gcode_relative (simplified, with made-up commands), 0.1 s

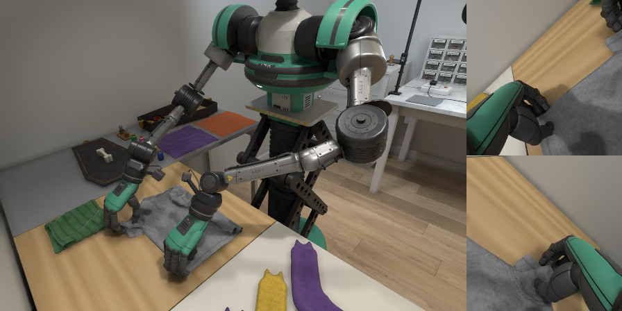R 602 -113 775, -1 -1 -100, 100 6 -1, 26, tips 15 27 124, 21 68 125, 4 69 126, -12 66 122, -27 68 110. L 560 111 775, 0 0 -100, -100 7 0, 21, tips 15 -30 123, 21 -65 125, 4 -67 125, -12 -64 122, -28 -66 109. Base. Camera 771 537 1330, -59 -63 -50, -71 70 -5

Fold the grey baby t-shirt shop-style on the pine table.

T1 G91 G1 X-0.7 Y-0.1 Z0.0 A0.0 B0.0 C0.0 S20.5
T1 M100 (middle) 0.0 -2.5 0.3
T2 G91 G1 X-1.2 Y0.2 Z0.1 A0.0 B0.0 C0.0 S16.0
T2 M100 (thumb) 0.4 -4.5 -1.0
T2 M100 (index) 0.0 2.0 -0.6
T2 M100 (ring) 0.0 1.1 0.0
T2 M100 (little) -0.1 1.7 0.0
